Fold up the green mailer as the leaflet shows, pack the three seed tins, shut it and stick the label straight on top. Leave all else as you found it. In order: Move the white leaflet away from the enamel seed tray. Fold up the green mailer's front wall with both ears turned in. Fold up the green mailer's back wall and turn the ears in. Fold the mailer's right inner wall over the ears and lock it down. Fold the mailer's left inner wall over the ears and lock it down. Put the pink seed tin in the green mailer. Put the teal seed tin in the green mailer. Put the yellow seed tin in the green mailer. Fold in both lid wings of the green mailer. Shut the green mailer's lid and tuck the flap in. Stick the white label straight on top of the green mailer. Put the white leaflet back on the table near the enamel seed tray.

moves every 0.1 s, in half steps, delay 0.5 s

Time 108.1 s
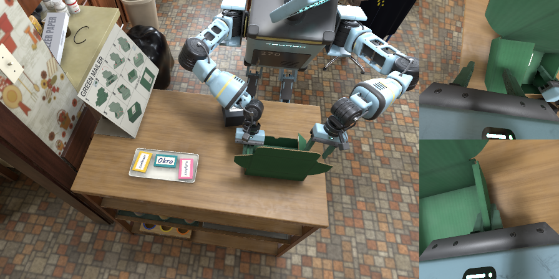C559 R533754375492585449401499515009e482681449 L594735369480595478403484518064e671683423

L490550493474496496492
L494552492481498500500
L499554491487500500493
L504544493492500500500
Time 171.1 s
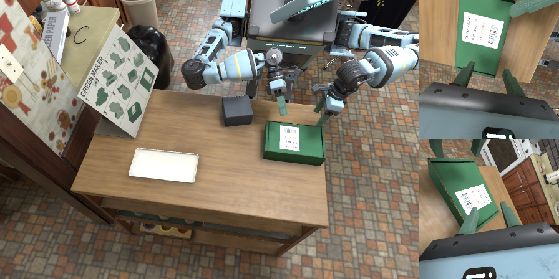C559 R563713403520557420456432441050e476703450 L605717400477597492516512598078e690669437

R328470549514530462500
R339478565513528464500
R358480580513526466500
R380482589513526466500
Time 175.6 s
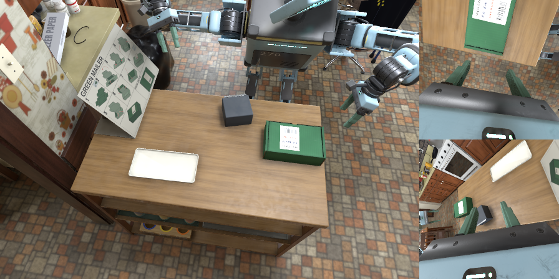C559 R460681456525563427415550514050e440708542 L620711396472596491516514598080e699672443

B497466501
B497466500
B498467500
B498468500
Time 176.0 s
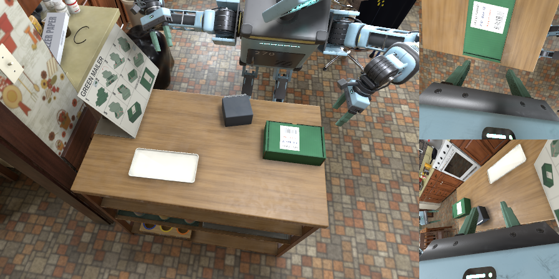C559 R451681458525563427415550514050e431708544 L611711398472596491516514598080e690672445

B498471501
B499476501
B499482500
B499488500
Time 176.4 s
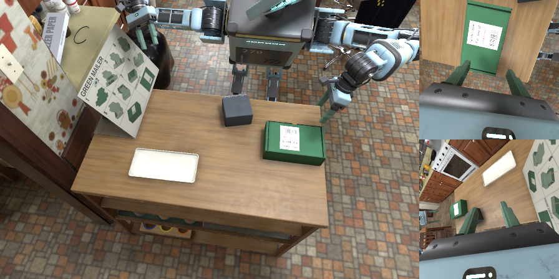C559 R438681462525563427415550514050e420708547 L598711401472596491516514598080e679672448

hold
R502498501 B500497500
B501493500
B501485500
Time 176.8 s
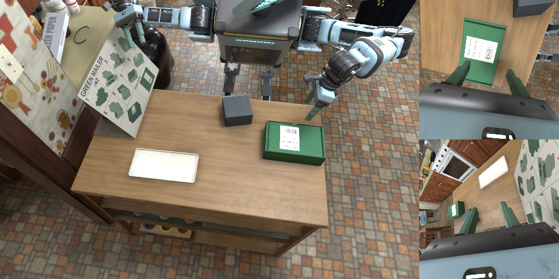C559 R425681464525563427415550514050e406708549 L586711404473596491516514598080e665672451

B502479500
B502473500
B502470501
B502467501
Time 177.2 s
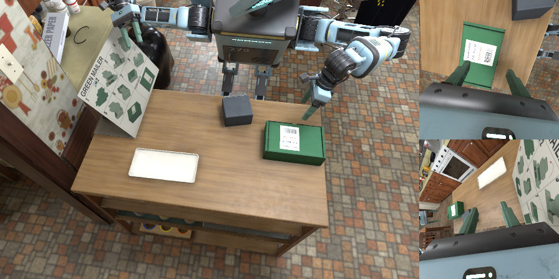C559 R424681464525563427414550514050e404708550 L585711404472596491516514598080e663672451

B503465500
B503465500
B503467501
B502469501
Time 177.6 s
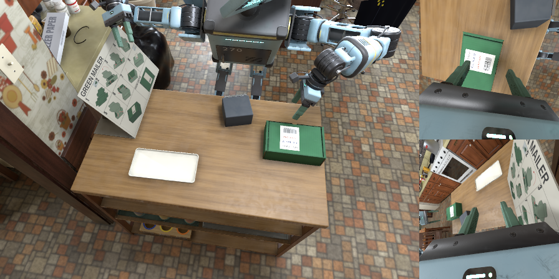C559 R413681465525563427414550514050e393708550 L573711405472596491516514598080e652672452

B502473500
B502478500
B501483500
B501489500
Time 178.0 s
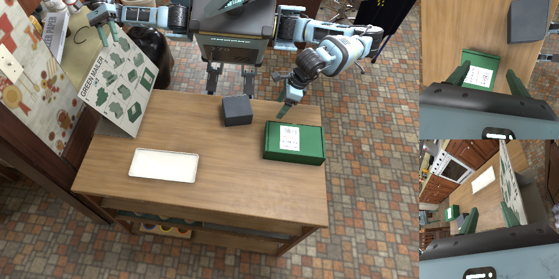C559 R399681466526563427415550514050e381708551 L560711406472596491516514598080e641672453

hold
hold
hold
R505544497e511516531 B500499500
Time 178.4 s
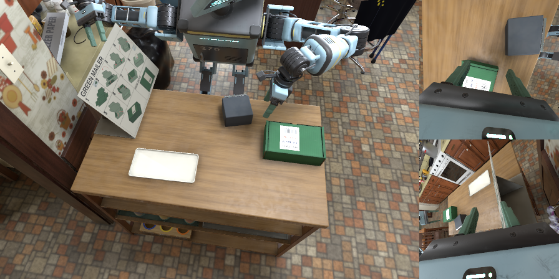C559 R388681467526563427415550513050e369708552 L549711407473596490516514598080e629672454

R505584491e521526559
R508586473e519504552
R517560457e507482523
R516530467e501482504
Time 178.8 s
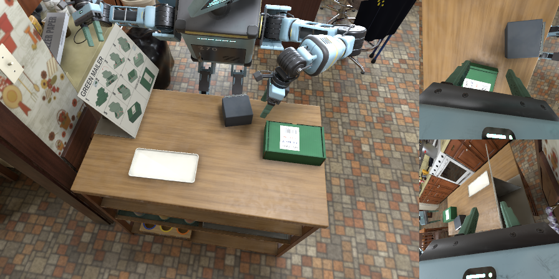C559 R387681467526563427414550513050e367708552 L548711407472596491516514598080e626672455

R506510487
hold
R497500501500500500460
R500500500500500500460
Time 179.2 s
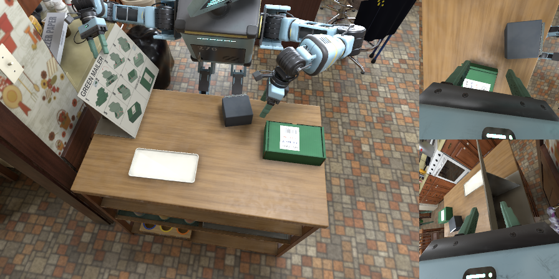C559 R389697461525563427414550514050e369709562 L547711407472596490516514598080e626672455

R501500498500500500460
R500500500
hold
hold
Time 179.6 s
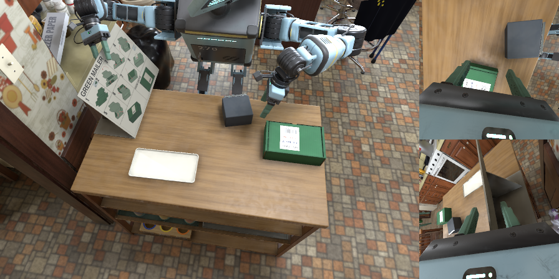C559 R389698460525563427414550514041e369708562 L547711407472596490516514598080e626672455

hold
hold
hold
hold
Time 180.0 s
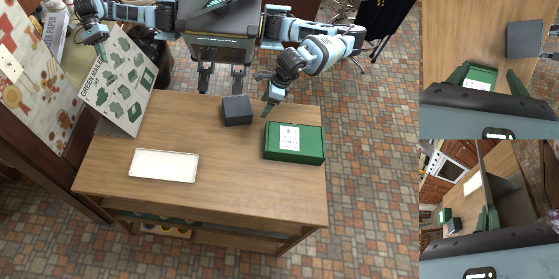C559 R389698460525563427415550514003e369708562 L547711407472596491516514598080e626672455

R502498501
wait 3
R503458499500496500500
R509424492500492500500
R527432475498480499500
R540464458498466499500
R545486451498460499500
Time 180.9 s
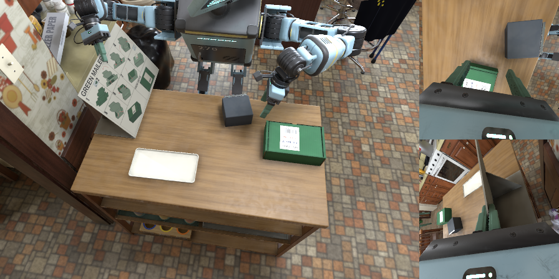C559 R390698460525563427414550514003e369708562 L547711407472596491516514598080e626672455

R547496450498460499500
R546498452498460499500
R546498453501458498500
R546498453501458498500
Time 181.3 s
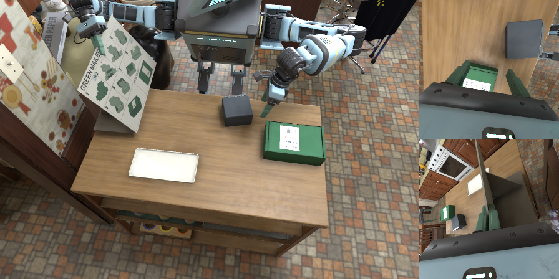C559 R393686456533564431413549504003e365701550 L547711407472596490516514598080e626672455

R545500455500460500500
R545500455500462500500
R546498453501460498500
R546498453501460498500
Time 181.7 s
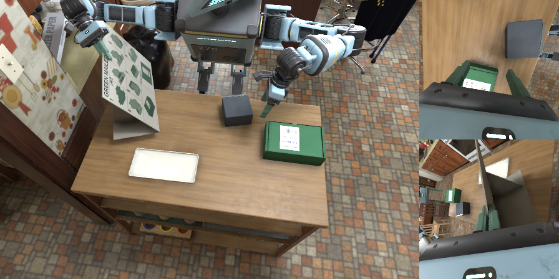C559 R402686447551564442415549480003e364696540 L547711407473596490516514598080e626672455

R546498452499460497500
R548500454498460499500
R548500454500460500500
R548498454500460500500
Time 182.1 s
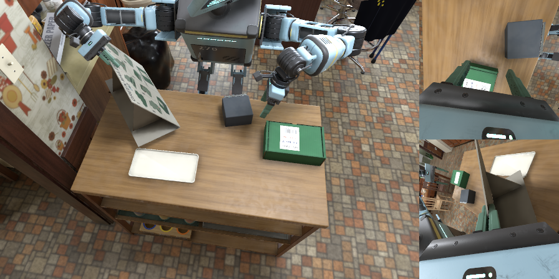C559 R412685437566564461426549455003e364690523 L547711407473596490516514598080e626672455

R548498454501460498500
R546498453501460498500
R544504453500460500500
R540522458500464500500e574488423
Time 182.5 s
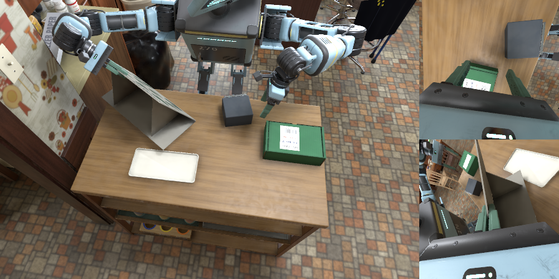C559 R423686425576564487446549432003e372685497 L547711407473596490516514598080e626672455

R534544464501472498500
R517556480501484498500
R504558495502494501537
R497536501
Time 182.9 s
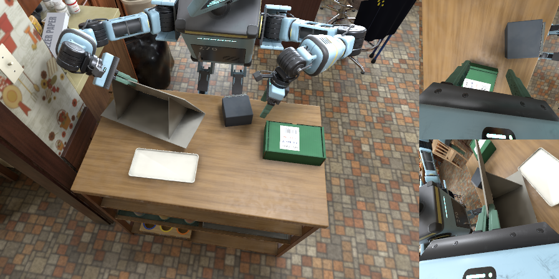C559 R432685416577564508467550420003e382683481 L547711407473596490516514598080e626672455

R499512502
R502502501500500500500
hold
hold
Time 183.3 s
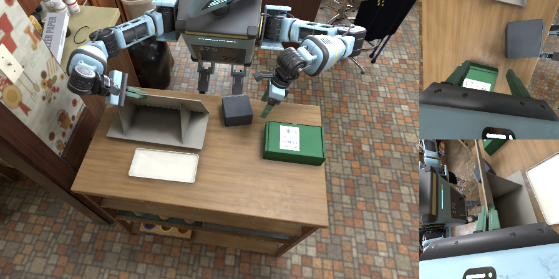C559 R439694409573563524486549414003e394684468 L547711407472596491516514598080e626672455

hold
hold
R476476490500500500510 L500500500500500500530
R451454483500500500514e534456483
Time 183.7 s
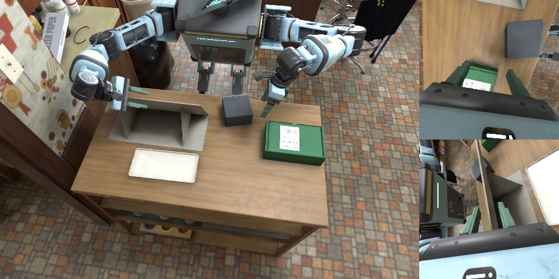C559 R439698409573563525486550414040e393686468 L547711407472596490516514598080e626672455

R461436492489500503500e519446500
R486424510474500504540e485450529
R501434538470500508540
R507458565477498512540
R511474579481498513528
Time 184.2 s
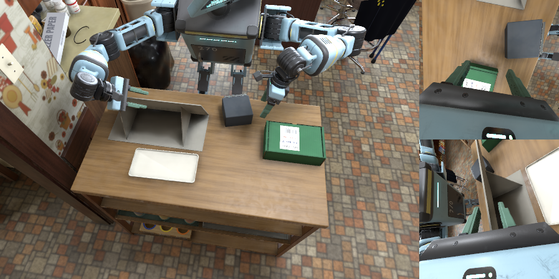C559 R437697408573563525486550414042e394685468 L547711407472596491516514598083e626672455

R513474586481496513500
R516472591481496515500e455486570
R515470593483496516500e464482568
R512476575486498512500
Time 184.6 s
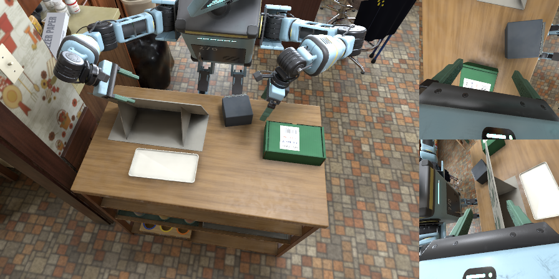C559 R432682411571569516485537408082e392675472 L547711407472596490516514598110e626672455

R505488537
hold
hold
R500500500
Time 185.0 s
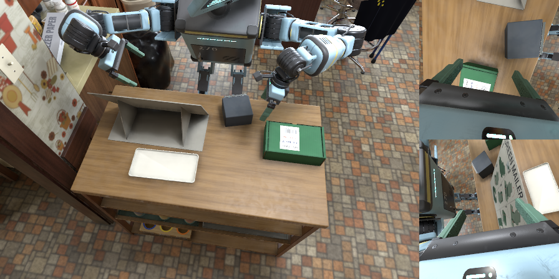C559 R435677429563577506484521404110e380674488 L547711407472596491516514598110e626672455

hold
hold
hold
hold
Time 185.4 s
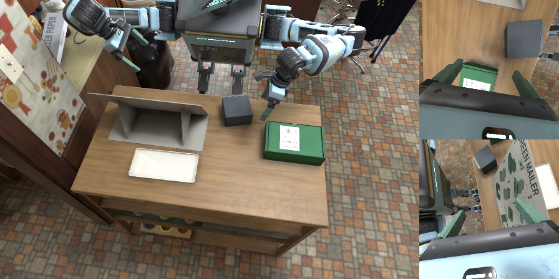C559 R437674438558581502484514402110e377672495 L547711407472596491516514598110e626672455

hold
hold
hold
hold
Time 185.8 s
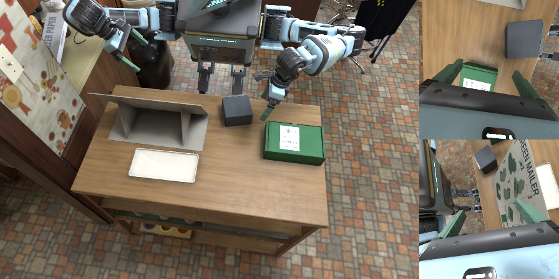C559 R437674439559581502484514402110e377672495 L547711407472596490516514598110e626672455

hold
hold
hold
hold
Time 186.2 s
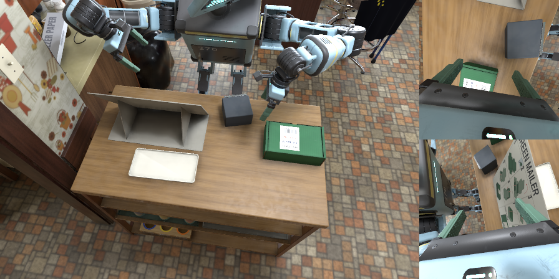C559 R437674439559581502484514402110e377672495 L547711407472596491516514598110e626672455

hold
hold
hold
hold
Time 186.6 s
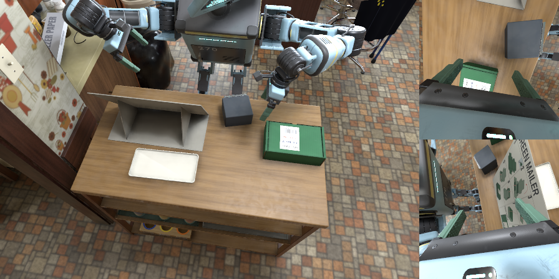C559 R437674439559581502484514402110e377672495 L547711407472596491516514598110e626672455

done
